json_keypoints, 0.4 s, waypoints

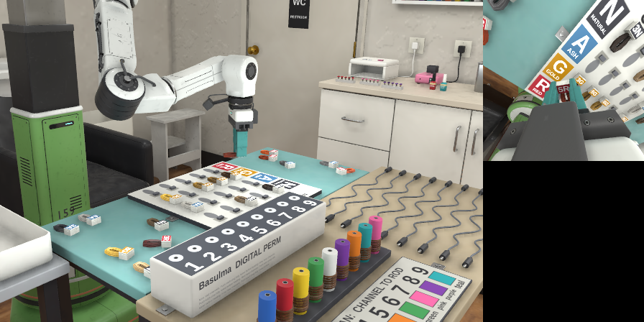R 640 155 81, 1 1 -100, 80 -60 0, 24. Base. Camera 1502 -888 494, -60 73 -31, 77 64 2
{"arm": {"points": [639.6, 154.4, 200.6, 622.8, 168.5, 80.6, 658.1, 141.8, 80.6]}, "base": [0.0, 0.0, 0.000]}

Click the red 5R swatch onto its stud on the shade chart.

{"arm": {"points": [600.9, 84.5, 185.9, 599.1, 94.7, 66.0, 603.4, 75.2, 65.9]}, "base": [-0.1, 0.0, 0.000]}
